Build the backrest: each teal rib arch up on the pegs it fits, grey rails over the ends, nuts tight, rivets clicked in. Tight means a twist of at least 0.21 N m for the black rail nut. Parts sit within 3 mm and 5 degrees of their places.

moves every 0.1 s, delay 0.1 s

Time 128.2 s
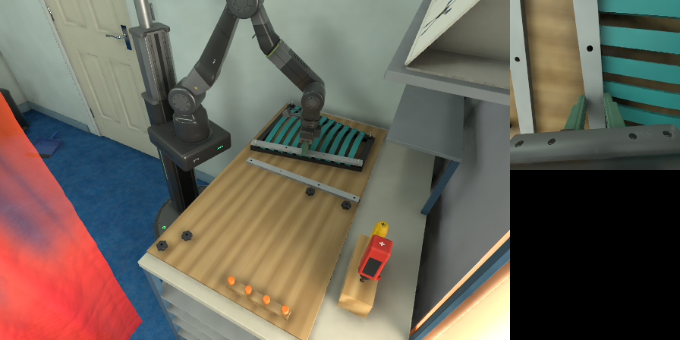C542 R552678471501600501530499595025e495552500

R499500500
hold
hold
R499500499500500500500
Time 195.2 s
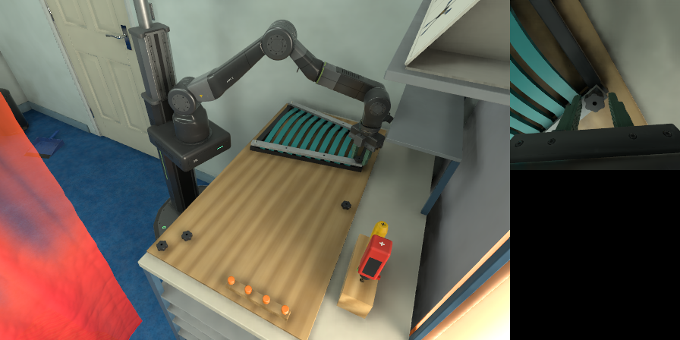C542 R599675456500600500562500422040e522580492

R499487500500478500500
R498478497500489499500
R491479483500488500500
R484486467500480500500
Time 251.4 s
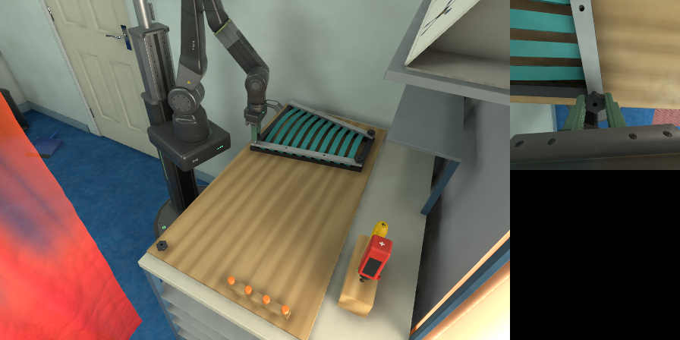C542 R505673486500600500464500407028e461536510

R499506500
R500506500
hold
hold
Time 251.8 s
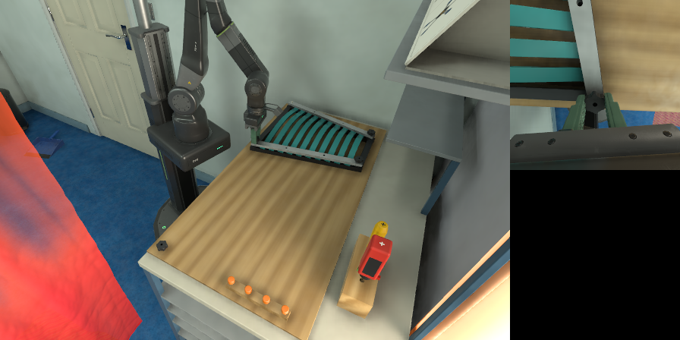C542 R504675486500600500464500407028e463537510

R500501499500525500500
R500501500500550499500
R500501500500560499500
R500501500500561500500
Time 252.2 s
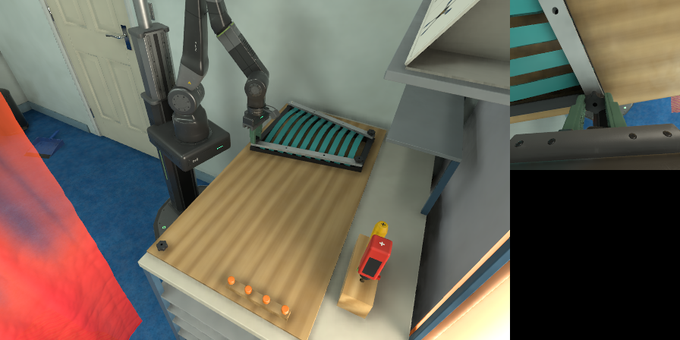C542 R504675486500600500426500433028e463537510

R500501500500561500500
R500501500500561500500
R500501500500561500500
R500501500500561500500
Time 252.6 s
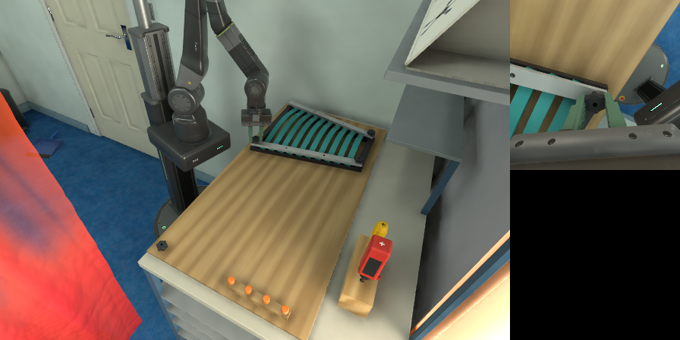C542 R504675486500600500401500515028e463537510

R500501500500561500500
R501501500500561500500
R501500500500561500500
R501500499500562500500
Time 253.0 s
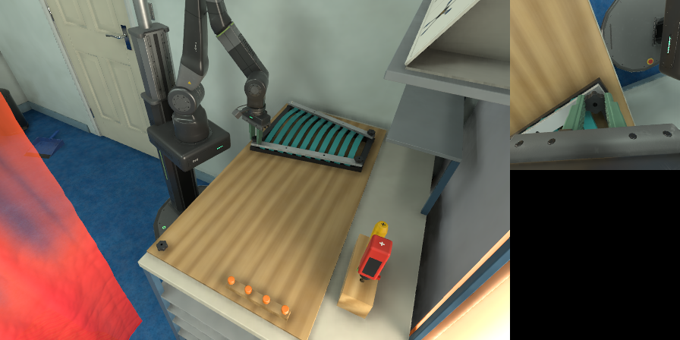C542 R504675486500600500450500587028e463537510

R501500499500561500500
R501500499500561500500
R501500500500561500500
R501500500500561500500
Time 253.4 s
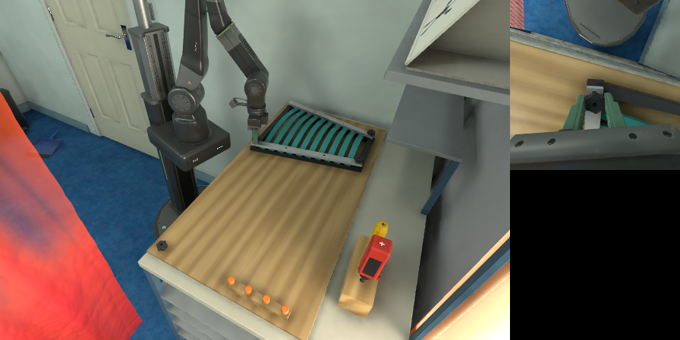C542 R504675486500600500537500593028e463537510

R501500499500561500500
R501500499500561500500
R501500499500561500500
R501500499500561500500
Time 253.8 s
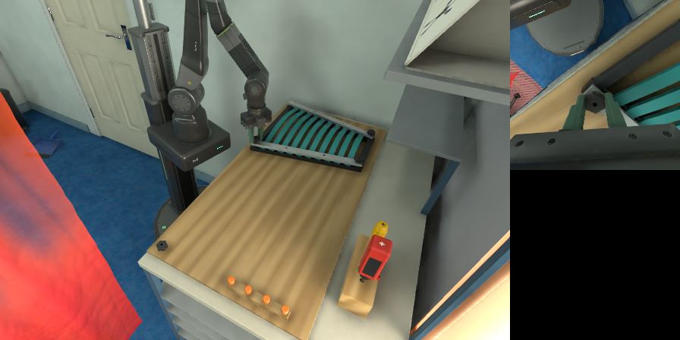C542 R504675486500600500596500530028e463537510

R500500499500561500500
R500500499500559500500
R500500499500545500500
R500500499500530500500
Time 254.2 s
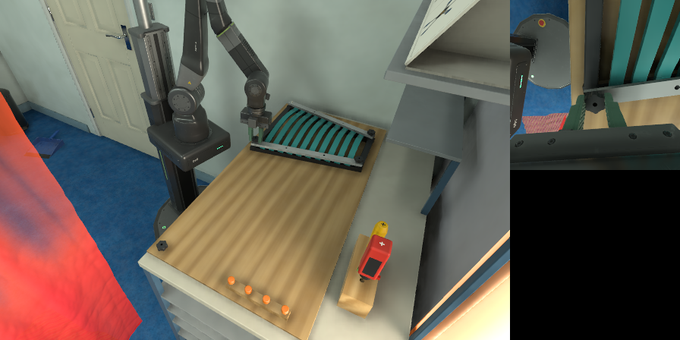C542 R504675486500600500585500447028e463537510

R500500499500522500500
R500500499500520500500
R500500499500520500500
R500500499500519500515
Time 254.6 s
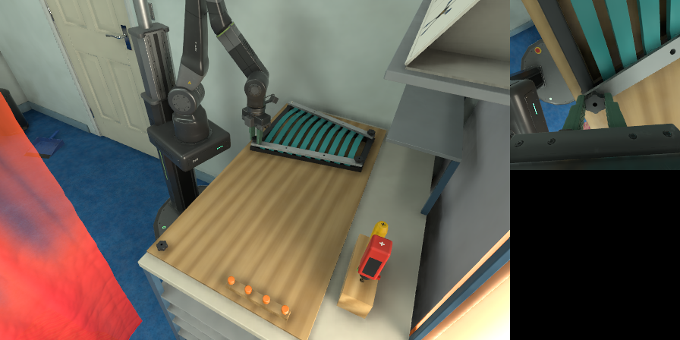C542 R504675486500600500563500423028e463537510

R500500499500513500510
hold
R500500500
hold
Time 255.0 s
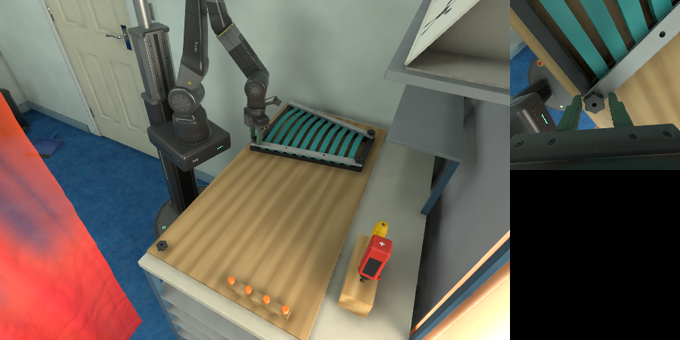C542 R504675486500600500551500414038e463537509

hold
hold
hold
R499500500500476500500
R499500500500451500500
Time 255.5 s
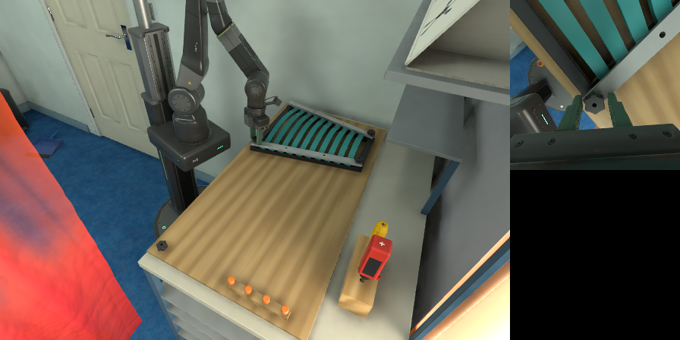C542 R504675486500600500562500422038e463537510

R500500500500442500500
R500499500500442500500
R499499499500441500500
R499500499500441500500
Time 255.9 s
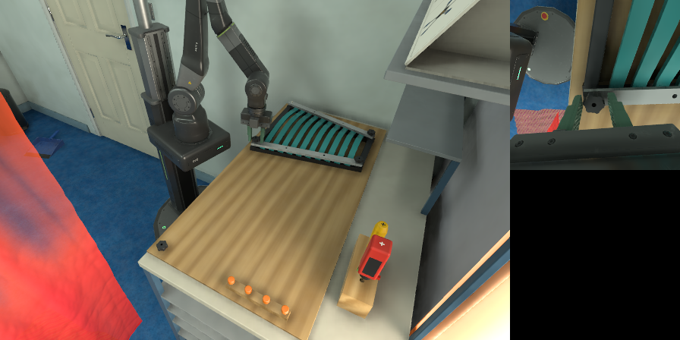C542 R504675486500600500600500497038e463537510

R499500500500441500500
R500500500500441500500
R500500500500441500500
R500500500500442500500
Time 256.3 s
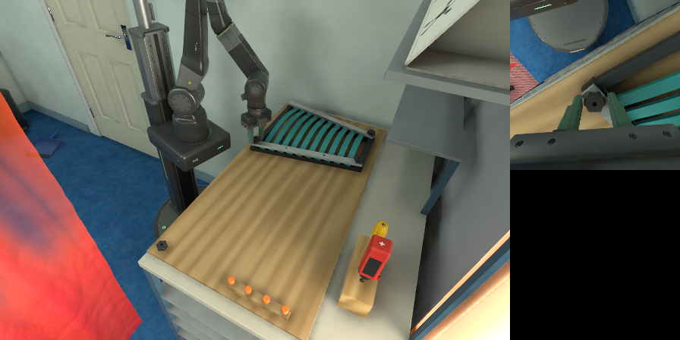C542 R505675486500600500567500575038e463537510

R499499500500442500500
R499499500500441500500
R499500500500441500500
R500500500500441500500
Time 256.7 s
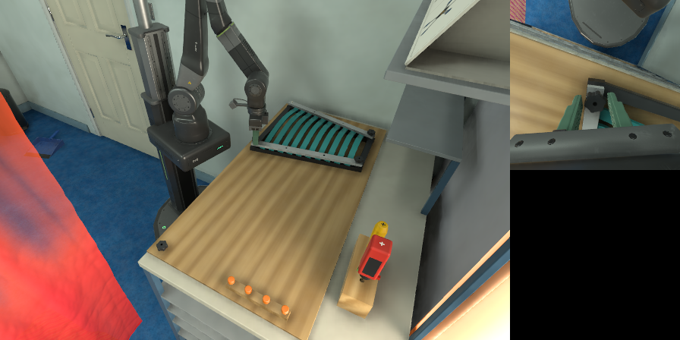C542 R504675486500600500486500599038e463537510

R500500500500441500500
R499500500500441500500
R499500500500442500500
R499499499500442500500
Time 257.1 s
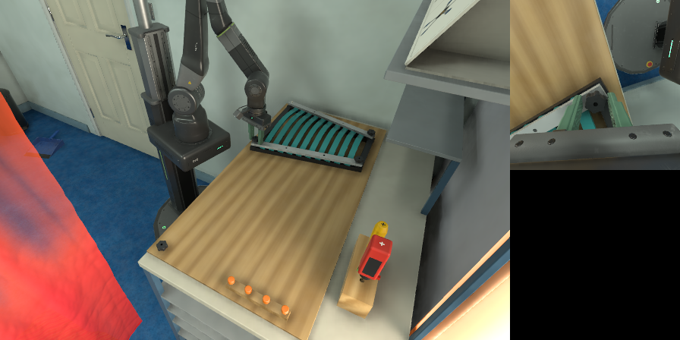C542 R504675486500600500415500553038e463537510

R500499499500441500500
R500500500500441500500
R499500500500441500500
R499500500500441500500
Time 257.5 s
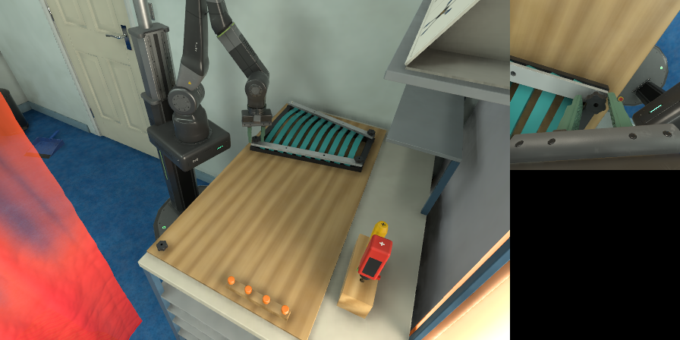C542 R505675486500600500405500469038e464537510

R499500500500442500500
R500500500500446500462
R500499500500465499500
hold
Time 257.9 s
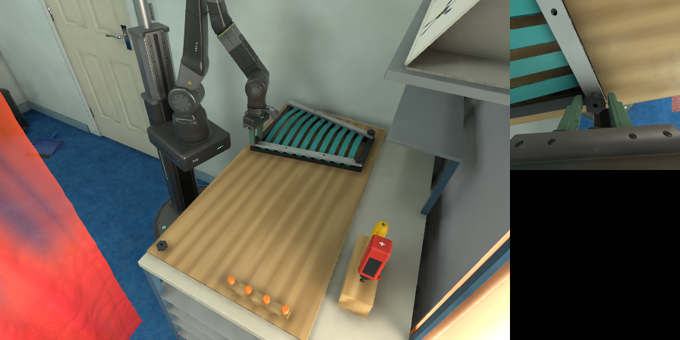C542 R505675486500600500450500413038e463537510

R499500500500498500500
hold
hold
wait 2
R499500500500525500500
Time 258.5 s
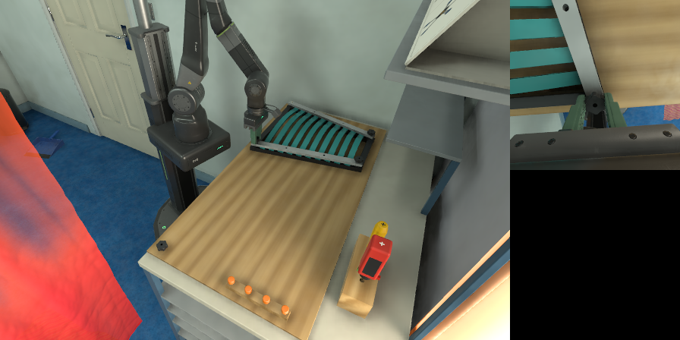C542 R505675486500600500452500413028e463537510

R499500500500549500500
R499500500500558500500
R500500500500558500500
R500500501500559500500
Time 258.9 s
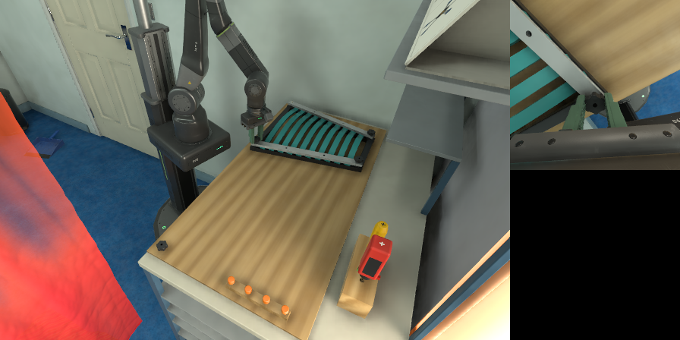C542 R504675486500600500407500462028e463537510

R500500501500559500500
R500500501500559500500
R501500501500559500500
R501500501500559500500
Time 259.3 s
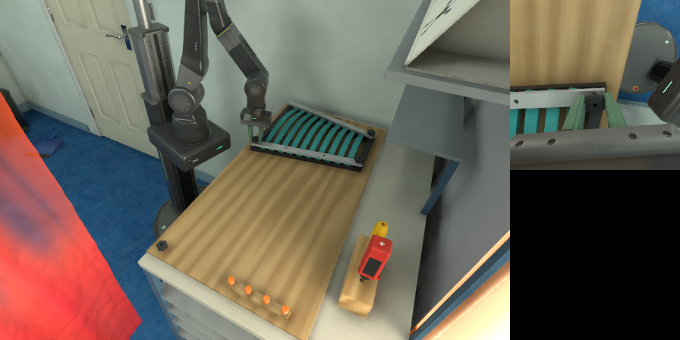C542 R504675486500600500412500547028e463537510

R501500500500558499500
R501500500500558499500
R502500500500559500500
R502500500500559499500
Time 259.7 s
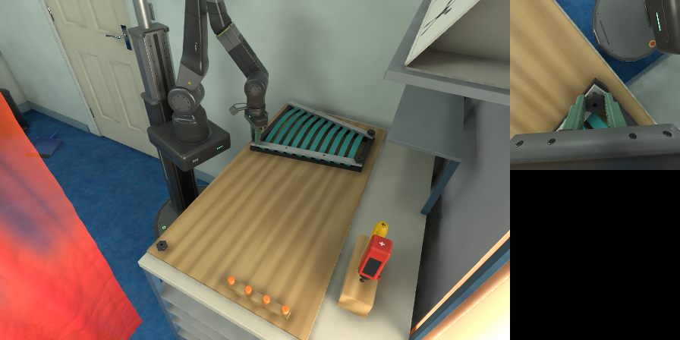C542 R504675486500600500479500598028e463537510

R502500500500559499500
R502500499500559500500
R502500499500559500500
R502500499499559500500
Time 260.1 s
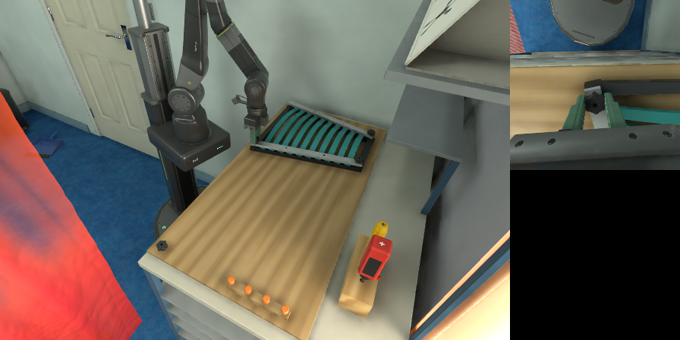C542 R504675486500600500561500579028e463537510

R501500499499556500500
R501500498499542500500
R501500498499528500500
R501500498500521500500
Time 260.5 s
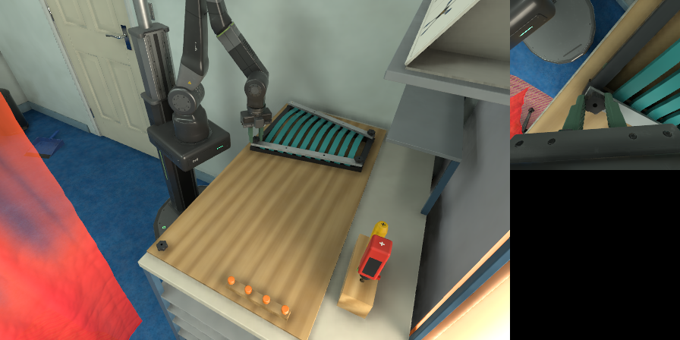C542 R504675486500600500598500520028e463537510

R501500498500519500500
R501499498499519500500
R501499498499519500500
R500499498499519500500
